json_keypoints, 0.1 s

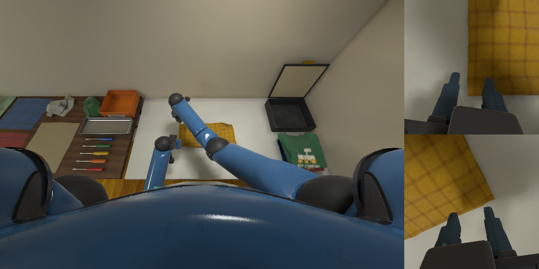R 562 121 62, 10 -3 -99, 27 96 0, 35. L 419 153 48, 43 -7 -90, -14 -99 1, 34. Base. Head 0 63. Camera 93 0 796, 46 0 -89, 0 -100 0
{"right": {"points": [550.3, 124.2, 181.4, 554.6, 94.3, 62.0, 569.7, 147.2, 62.0]}, "left": {"points": [367.7, 161.0, 155.8, 415.7, 126.2, 48.1, 423.3, 179.4, 47.7]}, "base": [0.0, 0.0, 0.000], "head": [0.003, 1.098]}

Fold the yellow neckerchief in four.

{"right": {"points": [548.2, 131.9, 176.0, 556.1, 102.5, 56.7, 566.4, 156.5, 56.8]}, "left": {"points": [367.8, 161.0, 155.8, 415.7, 126.2, 48.0, 423.4, 179.4, 47.7]}}
